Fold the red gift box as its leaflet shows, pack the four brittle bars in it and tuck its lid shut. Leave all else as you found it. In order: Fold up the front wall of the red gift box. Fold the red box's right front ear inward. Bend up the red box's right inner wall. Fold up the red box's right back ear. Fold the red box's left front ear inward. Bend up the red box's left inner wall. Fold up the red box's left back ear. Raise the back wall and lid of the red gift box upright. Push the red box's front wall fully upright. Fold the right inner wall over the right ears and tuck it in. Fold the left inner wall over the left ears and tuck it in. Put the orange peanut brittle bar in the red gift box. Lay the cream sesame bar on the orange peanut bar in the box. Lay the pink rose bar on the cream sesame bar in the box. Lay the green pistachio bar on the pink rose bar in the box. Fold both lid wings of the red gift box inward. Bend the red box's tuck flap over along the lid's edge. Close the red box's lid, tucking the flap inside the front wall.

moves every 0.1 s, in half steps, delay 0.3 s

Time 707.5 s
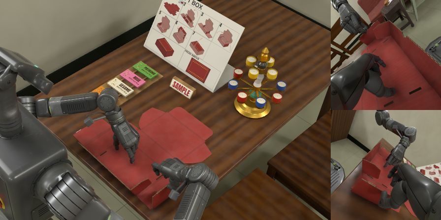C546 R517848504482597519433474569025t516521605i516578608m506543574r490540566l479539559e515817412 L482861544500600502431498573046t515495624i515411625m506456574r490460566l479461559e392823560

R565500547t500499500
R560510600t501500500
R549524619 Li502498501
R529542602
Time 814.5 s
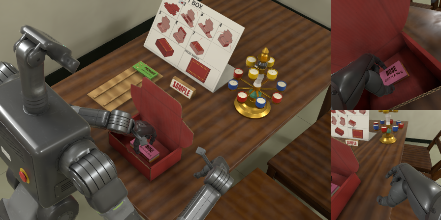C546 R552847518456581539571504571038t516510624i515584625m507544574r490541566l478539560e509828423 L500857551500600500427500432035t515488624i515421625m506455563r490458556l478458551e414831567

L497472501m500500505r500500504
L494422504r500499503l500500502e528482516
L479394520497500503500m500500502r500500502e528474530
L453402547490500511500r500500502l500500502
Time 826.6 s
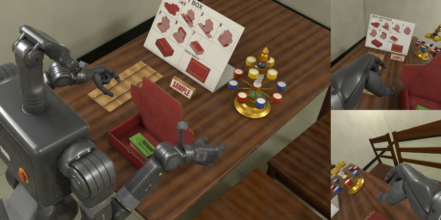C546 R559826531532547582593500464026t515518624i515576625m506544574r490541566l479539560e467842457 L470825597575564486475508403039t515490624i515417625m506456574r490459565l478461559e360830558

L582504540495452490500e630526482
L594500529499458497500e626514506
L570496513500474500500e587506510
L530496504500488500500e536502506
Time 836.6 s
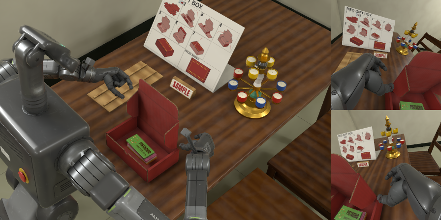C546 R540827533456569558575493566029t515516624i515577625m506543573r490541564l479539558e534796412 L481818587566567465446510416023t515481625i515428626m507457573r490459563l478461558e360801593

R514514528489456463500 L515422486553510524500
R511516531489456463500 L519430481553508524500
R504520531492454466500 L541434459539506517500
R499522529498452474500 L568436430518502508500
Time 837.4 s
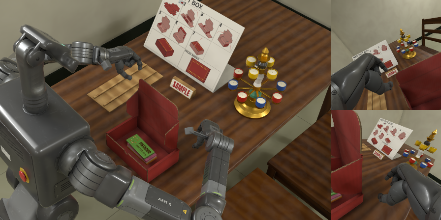C546 R546835543468591525516479596027t515517624i515576625m506543574r490541566l478539559e540798434 L493790577543590507432538437020t515478624i515428625m507457574r490460566l479461559e408796602

R465530529516444501500 L548504444
R466528527516444503500 L519500475
R463526528516446503500
R456530530515446501500
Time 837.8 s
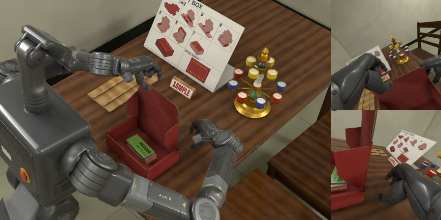C546 R541842548459589521481469593027t515517624i515576625m506543574r490541566l478539559e537805448 L509789560543590507432537437020t515478624i515428625m507457574r490460566l479461559e431796594

R441532533512450496500
R422534537509454491500
R436526527507468492500
R468512513504484495500 L498498499
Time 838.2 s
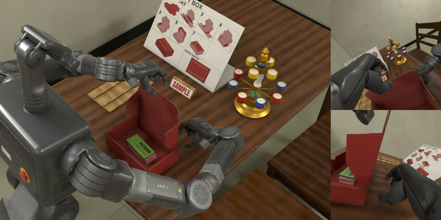C546 R534847553451586514453460579027t515517624i515576625m506543574r490541566l478539559e535806463 L511789558543590507432538437020t515478624i515428625m507457574r490460566l479461559e432796593

hold
hold
hold
hold
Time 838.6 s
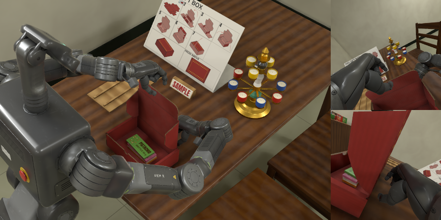C546 R523852558452587508435459563027t515517624i515576625m506543574r490541566l478539559e530807475 L511789559543590507432537437020t515478624i515428625m507457574r490460566l479461559e432796593

hold
R498496499e507494498 L496498499
R496496499
hold
L498496499
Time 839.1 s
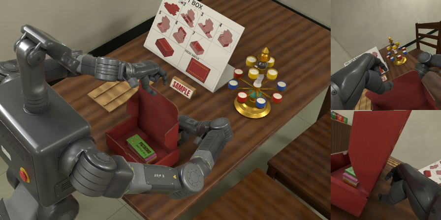C546 R523852558452588508434459563027t515517624i515576625m506543574r490541566l478539559e530806475 L511789558543590507432537437020t515478624i515428625m507457574r490460566l479461559e432796593

R498498499
hold
R494498498 L497506501499500502500
R488498498 L497528503494500506500
R480498496 L499548504491500509500e481518500
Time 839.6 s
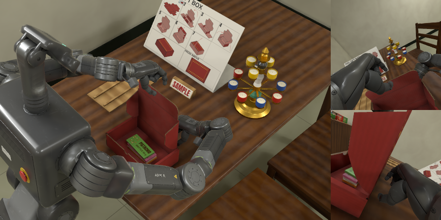C546 R523852558452588508435459563027t515517624i515576625m506543574r490541566l478539559e531806475 L511789558543590507432537437020t515478624i515428625m507457574r490460566l479461559e432796593

R476498496 L501554504490498511500
R478498497 L499544504493498508500
L498524499496500505500
hold
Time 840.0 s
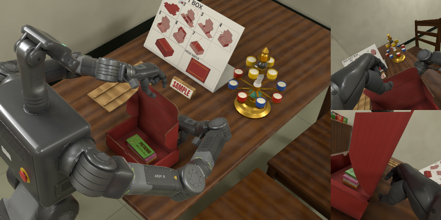C546 R521852558452588508435459563027t515517624i515576625m506543574r490541566l478539559e531807473 L510794559540592504431533435020t515478624i515428625m507457574r490460566l479461559e430798593

hold
hold
hold
hold
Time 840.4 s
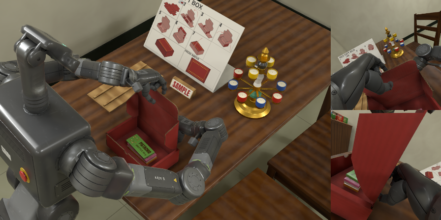C546 R519852558452588508435459563027t515517624i515576625m506543574r490541566l478539559e531808472 L510800559536593501430528434020t515478624i515428625m507457574r490460566l479461559e428800593

hold
L501496498
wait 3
Lt500496500i500505500
hold
Lt500496500i500505500
Lt500496500i500505500
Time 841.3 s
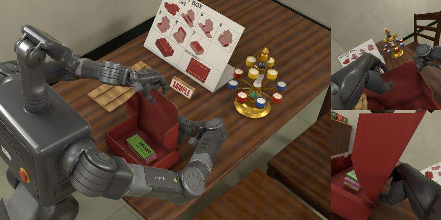C546 R519852558452588508435459563027t515517624i515576625m506543574r490541566l478539559e531808472 L511799559536593501430528434020t515478624i515428625m507457574r490460566l479461559e429800593

Li500505500
Lt499496500i500505500
Lt500496500i501506500
Lt500496500i501506500
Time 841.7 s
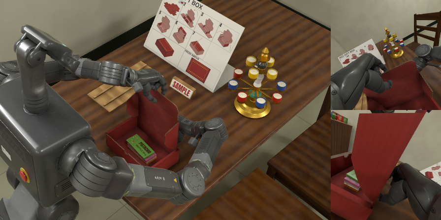C546 R519852558452588508435459563027t515517624i515576625m506543574r490541566l478539559e531808472 L511799559536593501430528434013t515473624i515434626m507457574r490460566l479461559e429800593

Lt500496500i501506500
Lt500496500i501506500
Lt500496500i501506500
Lt500496500i500505499
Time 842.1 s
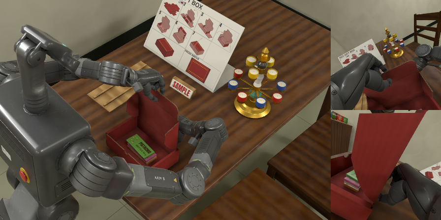C546 R519852558452588508435459563027t515517624i515576625m506543574r490541566l478539559e531808472 L511799559536593501430528434004t515468624i516441626m507457574r490460566l479461559e429800593

Lt500496500i500504499
Lt500499500
Lt501490496i502512495r500500499
Lt502477490i505525488m500500497r500500497l500500498
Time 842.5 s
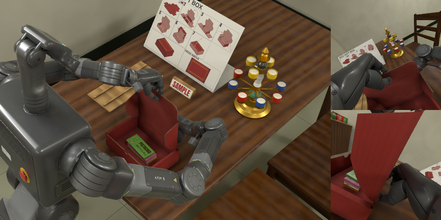C546 R519852558452588508435459563027t515517624i515576625m506543574r490541566l478539559e531808472 L511799559536593501430528434000t515464624i517448626m507457574r490460566l479461559e428800593

Lt504467483i507534480
Li507532481m500500497r500500497l501500497
Lm500500497r500500497
Lm500500497l501499498
Li507532481m500500497r500500497l500500498
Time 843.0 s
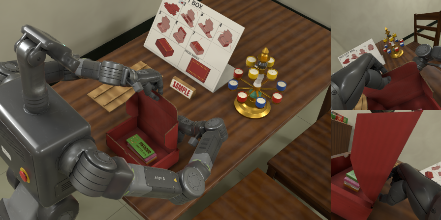C546 R519852558452588508435459563027t515517624i515576625m506543574r490541566l478539559e531808472 L511800559536593501430528434000t516462624i517450625m507457571r490460563l479461557e428800593

hold
Lm500500497r500500497l500500498
hold
hold
L496500499516500482500m500499498r499499498l500499498
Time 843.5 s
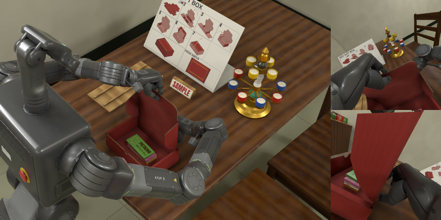C546 R519852558452588508435459563027t515517624i515576625m506543574r490541566l478539559e531808472 L511800559536593501430528434000t516461624i517450625m507457567r490460559l479461554e428800593

L493502496533500465500
L485506489546500450500
L478508482552500444500m500499499r500498499l500499499e449532500
L474512477552500444500e449534496
L474516477549500447500e454534493
